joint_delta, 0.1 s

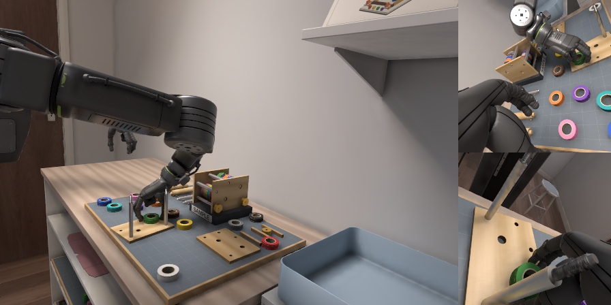R joints 78 22 -108 80 122 -68 -101, 422 -33 39, 0 0 -100, -84 55 0, 45, tips 13 10 104, 20 68 105, 5 67 105, -9 36 47, -18 35 42. L joints 115 71 -127 121 -80 38 163, 441 217 190, 0 0 -100, -52 85 0, 57, tips 13 -5 105, 20 -76 105, 5 -74 105, -8 -34 56, -18 -33 50. Torso joints 729. Base. Camera 19 -768 401, 67 71 -20, 73 -68 6

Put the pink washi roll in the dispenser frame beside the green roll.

R500500500500500500500508t500496500i500504500m500504500r500498505l500498503 L500500500500500500500492t500494500i500505500m500503500r500500499l500500500
